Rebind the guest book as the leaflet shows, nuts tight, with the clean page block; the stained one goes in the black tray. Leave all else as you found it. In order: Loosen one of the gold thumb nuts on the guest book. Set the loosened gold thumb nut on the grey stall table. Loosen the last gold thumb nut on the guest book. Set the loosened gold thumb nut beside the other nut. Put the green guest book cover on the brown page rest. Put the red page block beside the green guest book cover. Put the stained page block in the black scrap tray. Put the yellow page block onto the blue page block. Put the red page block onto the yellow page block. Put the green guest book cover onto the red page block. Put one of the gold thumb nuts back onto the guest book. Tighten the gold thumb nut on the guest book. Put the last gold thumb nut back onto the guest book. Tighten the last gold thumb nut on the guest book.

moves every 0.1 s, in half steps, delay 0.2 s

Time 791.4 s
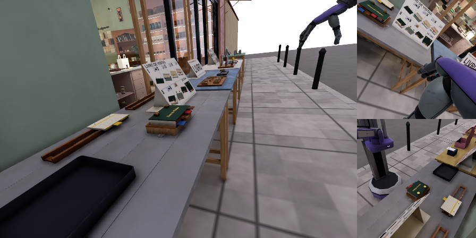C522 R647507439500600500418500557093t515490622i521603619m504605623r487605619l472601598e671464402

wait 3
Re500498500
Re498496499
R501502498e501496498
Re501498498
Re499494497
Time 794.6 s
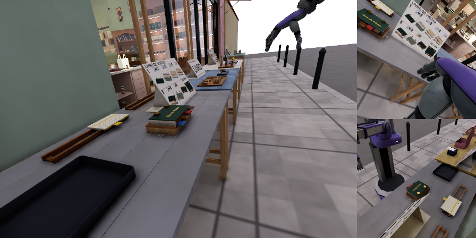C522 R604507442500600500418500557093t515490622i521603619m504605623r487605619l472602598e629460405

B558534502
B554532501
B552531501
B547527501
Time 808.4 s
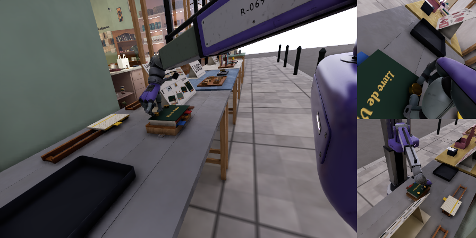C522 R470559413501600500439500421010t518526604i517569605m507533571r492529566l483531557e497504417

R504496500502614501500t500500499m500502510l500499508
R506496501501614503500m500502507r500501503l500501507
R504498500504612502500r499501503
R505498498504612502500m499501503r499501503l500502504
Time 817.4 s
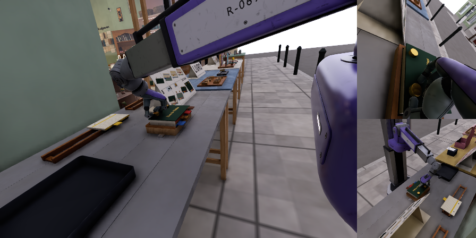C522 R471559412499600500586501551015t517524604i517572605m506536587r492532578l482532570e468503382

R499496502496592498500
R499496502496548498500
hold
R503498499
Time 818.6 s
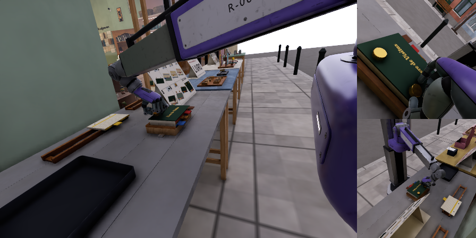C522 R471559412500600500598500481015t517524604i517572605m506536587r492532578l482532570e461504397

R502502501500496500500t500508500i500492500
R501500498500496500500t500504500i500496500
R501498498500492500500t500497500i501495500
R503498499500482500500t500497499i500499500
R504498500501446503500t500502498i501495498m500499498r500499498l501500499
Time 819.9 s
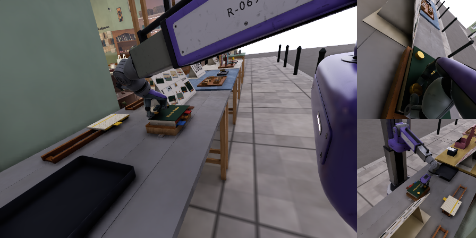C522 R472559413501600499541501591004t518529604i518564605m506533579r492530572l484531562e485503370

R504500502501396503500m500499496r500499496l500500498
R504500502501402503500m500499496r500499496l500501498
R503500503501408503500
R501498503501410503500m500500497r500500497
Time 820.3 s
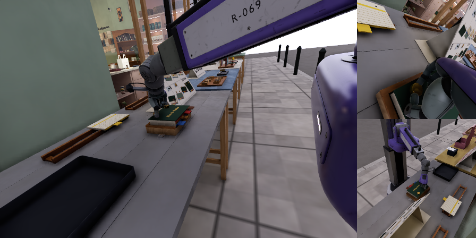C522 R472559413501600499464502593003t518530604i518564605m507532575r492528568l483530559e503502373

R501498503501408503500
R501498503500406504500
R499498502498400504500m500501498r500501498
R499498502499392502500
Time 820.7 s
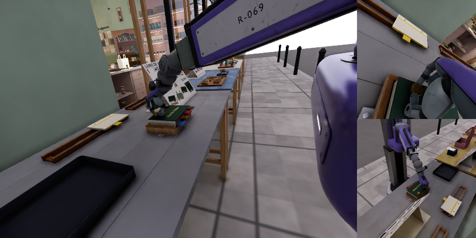C522 R471559413502600500414502550003t518530604i518564605m507532571r492528565l483531557e511502385

R500498500498388504500
R500498500497386503500
R498498499497388501500
R498498499497388501500
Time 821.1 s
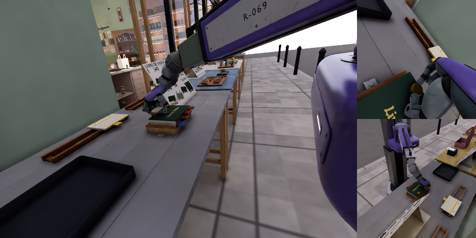C522 R471559413500600501403501474003t518530604i518564605m507532569r493529564l483531557e508503405

R501500498498388499500
R501500498498388499500
R501498498496388498500
R501498498496392498500
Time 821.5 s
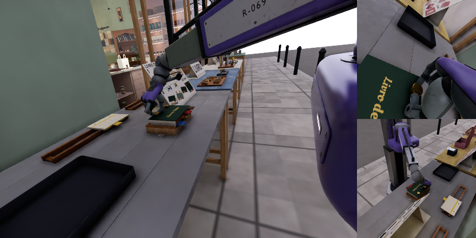C522 R470559413500600502454501411003t517530604i518564605m507532569r493529564l483531557e491504419

R501498498496428498500
R501498498499472497500
hold
R502498501
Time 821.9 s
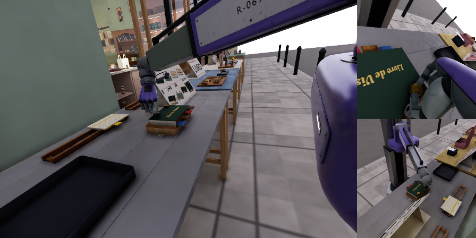C522 R470559413499600500515500401003t518530604i518564605m507532569r493529564l483531557e478504420

Rt500507497i502490495
R502498501500502500500t500503498i501496498
R502498501500504500500t500499500i500501500r500501500
R502496501500508500500r500500501
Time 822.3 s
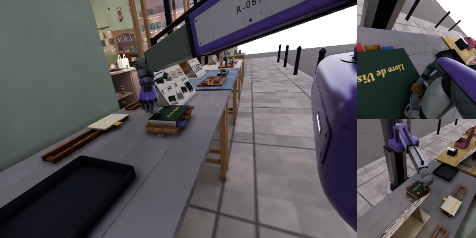C522 R470559413500600500515500401004t518530604i518565605m507532569r493529564l483531557e478504420

R502496501500516500500t500498500r500499500
R502496501499550502500i500501500r500500499
R502498501499588502500t500497500i500502500r500500499
R504498502500608500500t499495500i499506500m500500505r500500503l500500502
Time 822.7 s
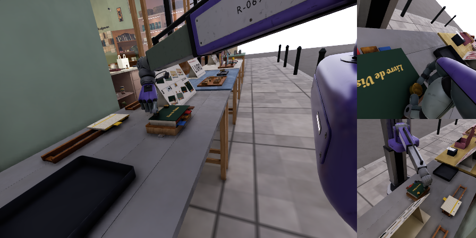C522 R470559413500600500497500400007t518528604i518567606m507532570r493529565l483531557e482504421

R504496502500612500500t499496500m500502509r499499505l499501505
R504496502501614503500i499503500m499503510r499502509l500500506
R504498502501612503500m499503509r499502507l500501509
R504498500501612503500m499502507l500500505
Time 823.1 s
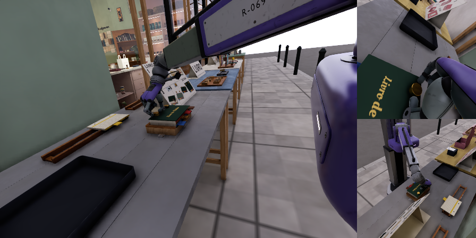C522 R470559414501600500425501434014t517524604i517572606m507534577r492529570l482531561e501503414

R504498500502612501500m500501503r500501503l500501506
R505498498502614501500i500499499m500501503r500501503
R505498498504612502500
R503496497504606502500m500501502l500501502
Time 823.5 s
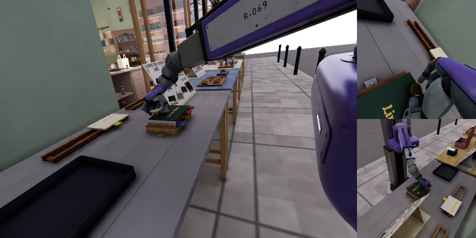C522 R471559414501600498401502511015t517524604i517572606m506536583r492531577l482532568e512502395

R503496497504598500500m500500502l500500502
R502498496503592499500m500500502
R500498496503590499500l500500501
R499498497503592499500
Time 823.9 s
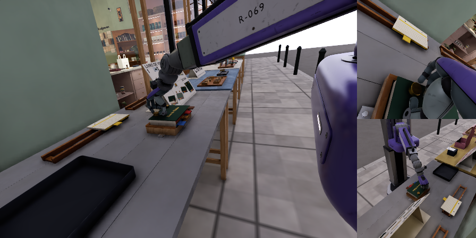C522 R472559413501600498434502575015t517524604i517572605m506536586r492532578l482532570e508502377

R501496498504598500500
R501496498503608499500
R501498498503612497500
R500498500502614496500
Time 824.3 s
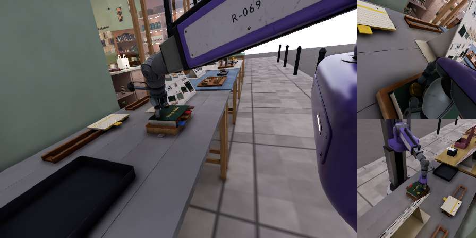C522 R472559413499600498501502600015t517524604i517572605m506536586r492532578l482532570e494502369

R498498499502612496500
R498498499502612496500
R499498497499614497500
R499498497498614499500
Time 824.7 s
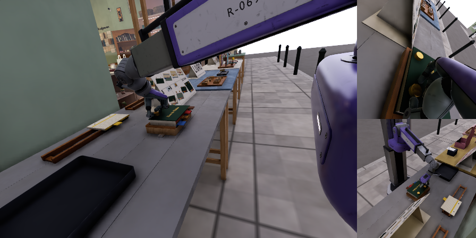C522 R472559412499600501575500567015t517524604i517572605m506536586r492532578l482532570e473503376

R496498498498612499500
R497496501497604497500
R499496502497566497500
hold
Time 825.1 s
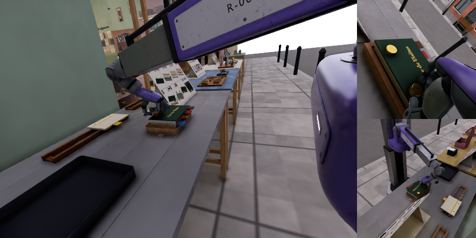C522 R471559412499600501600501492015t517524604i517572605m506536586r492532578l482532570e462503394

R503498499498504499500
hold
Rt500502500i500499500
R501500498t501505500i501495500
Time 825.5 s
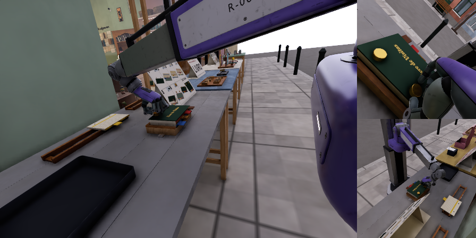C522 R471558412501600500598499481015t517524604i517572605m506536586r492532578l482532570e461504397

R503502499499498502500t501509500i501492500
R503502499499496502500t500504500i500495500
R503500499500496500500t500501500i501495500
R503500499500492500500t499498499i500498499
R502498501500480500500t500503498i501494497m500499498r500499497l501500498
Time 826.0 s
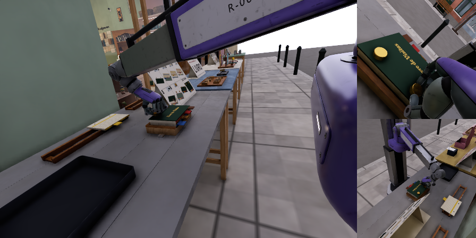C522 R471559412500600500598500483007t518529605i518566605m506536586r492532578l482532570e462504397

R502498501500446500500t500507497i501491495m500498496r500499496l501499496
R504496500502410501500t501509497i502490495m500498496r500499496
R504496500502390501500t501510496i502488494m500498496r500499496l501499496
R504494500502388501500t500511496m500498496r500499496l502500496
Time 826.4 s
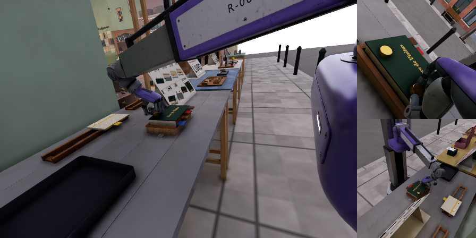C522 R471559412500600499599500511006t518529604i518564605m506535584r492531576l483531567e464504388

R504494500502388501500m500499496r500499496
R504494500502386501500t500511495i502489495m500499496r500499496l501500496
R504494502502388501500m500499496r500499496l500499496
R504494502502388501500m500499496r500499496
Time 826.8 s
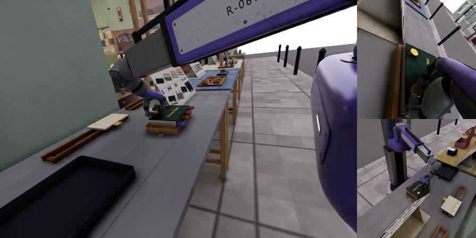C522 R471559413500600499559501580004t519529605i518563605m506533579r492530572l484531563e480502372

R504496502501392503500m501499496r500499496l500500497
R504496502501396503500m501499496r500499496
R504496502501402503500
R504496502501408503500t499510495m500500497r500500497l500501499
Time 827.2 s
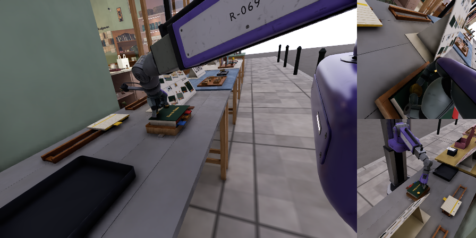C522 R472559413501600499482502598003t519530605i518564605m507532574r492528567l483530558e499502371

R503496503500410504500
R501496503500410504500
R501496503500406504500m500501499r500501498
R499496502498398504500
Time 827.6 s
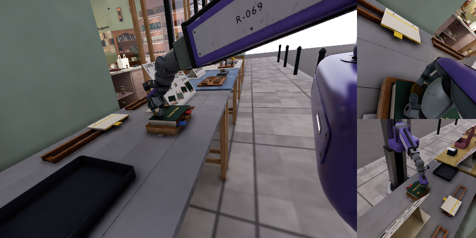C522 R472559413502600500424501565003t519530605i518564605m507531571r492528565l483531556e510502381

R498496504499392502500
R497496503499390502500
R497496501497388503500
R498496499496388500500
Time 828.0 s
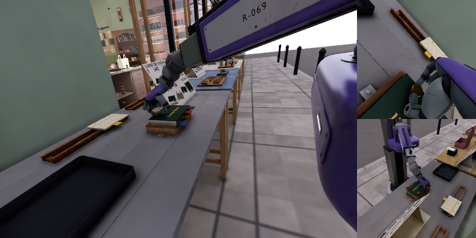C522 R471559413501600501400501494004t519530605i518564605m507532570r492529564l483531556e510502400

R498496499497388501500
R498496499497388501500
R498496499496388498500
R499496497496388498500
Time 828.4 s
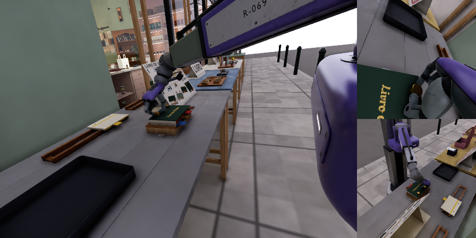C522 R471559413500600501437501423004t519530605i518564605m507532570r492529564l483531556e497503417

R499496497498392499500
R501494498498428499500
R501496498499472497500
hold
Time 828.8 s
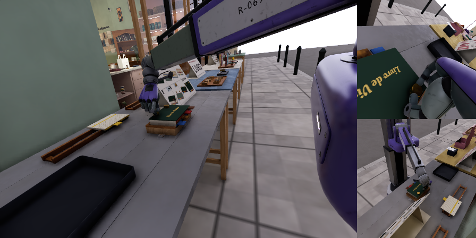C522 R470558413499600500509501400004t519530605i518564605m507532570r492529564l483531556e479503420

hold
R499484502500512500500t498510494
R496472505500526500500
R490470509500548500500
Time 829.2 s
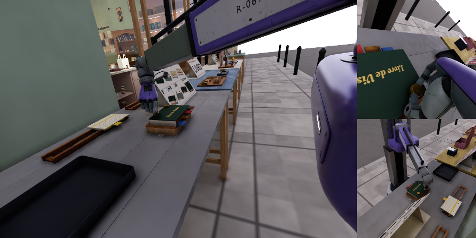C522 R470558413500600500514500401004t518530605i518564605m507532570r492529564l483531556e479502420

R485476515500568500500
R480484520500580500500
R477492523499586502500
R473496525499588502500
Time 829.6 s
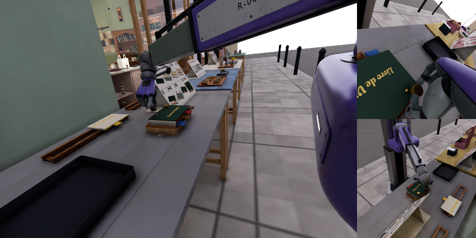C522 R467553415501600500475500403003t516530605i518564605m507532570r492529564l483531556e486498423

R473498525501588503500
R472498525502590501500
R474498524502588501500
R473500525502588501500
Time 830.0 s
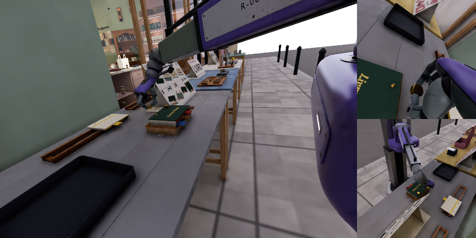C522 R461552421501600499422500438003t516530605i518564605m507532570r492529564l483531556e495498419

R474500524503588503500
R474504524504588502500
R475514522504582502500t501510494
R479546517504560502500
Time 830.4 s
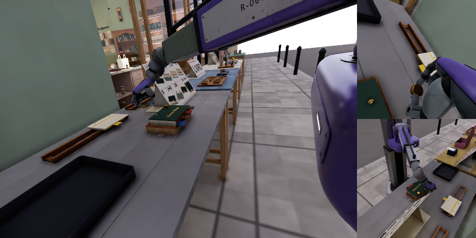C522 R455553426501600499400501498003t516530605i518564605m507532570r492529564l483531556e496498409

R489576510502536501500
R497586503502516501500
R500576500
R503554499
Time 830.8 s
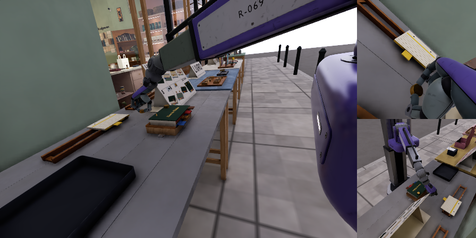C522 R452564429500600499407501535003t517530605i518564605m507532570r492529564l483531556e493510404

R503532499
R503514499
hold
hold
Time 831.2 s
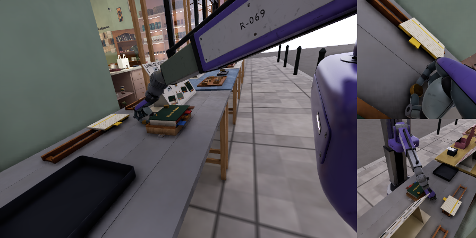C522 R452575429500600500407500536003t517530605i518564605m507532570r492529564l483531556e493517404

Rt500505497i501494497
Rt500500501i500499500r500500499
Rt500499500i500501500r500500499
Rr499500500
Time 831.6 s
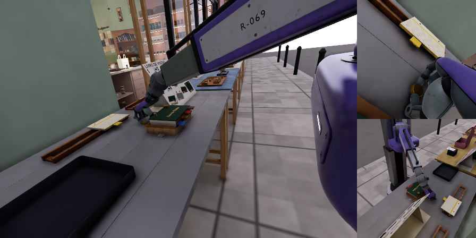C522 R452575429500600500407500536004t517530604i518565606m507532570r492529564l483531556e493517404

Rt500498500r499500500
Rt500498500i500501500m500500501r500500501l500500501
Rt499494500i499505500m500500502r500500501l500500502
Rt499492500i499509499m499501508r500501505l500499505
Rt500495500i499509499m499502511r499501506l500499507
Rt500499500i499505500m499502511l500500506
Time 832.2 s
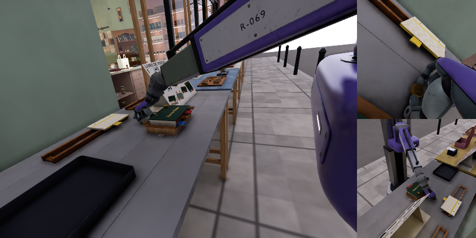C522 R452575429500600500407500536011t517525605i517569606m507532572r492529565l483531557e493517404

Ri500500501m500503508r500501503l500500506
Ri500498500m500502505r500501503l500502507
R500496500m500502503r500501503
Rm500501502r499501503l500502505
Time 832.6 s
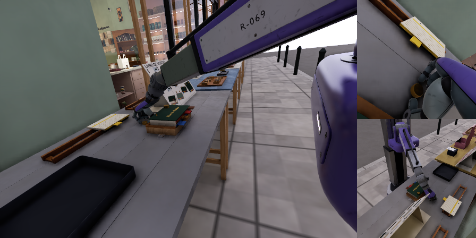C522 R452575429500600500407500536018t517522605i517575606m506535584r492530572l482531565e493517404

R501482498500506500500r499501503
R503458499500518500500r500500502
R503426499500532500500
R503398499500548500500r500500501
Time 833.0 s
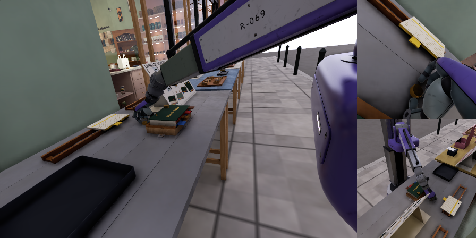C522 R452573429500600500408500539018t517523605i517574605m506536586r491532577l481532570e493514402

R510402502500564500500
R522432505501580498500
R530466507501588498500
R534488506503592499500
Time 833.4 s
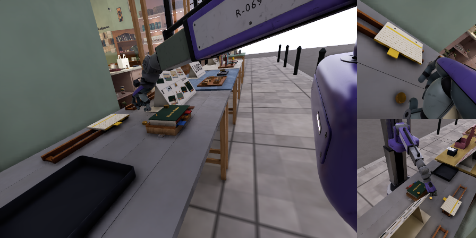C522 R453554430500600499430501572018t517523605i517574605m506536586r491532578l481532570e491498393

R536500507503594499500
R536504507501592498500
R537504510501592498500
R537502510502592496500
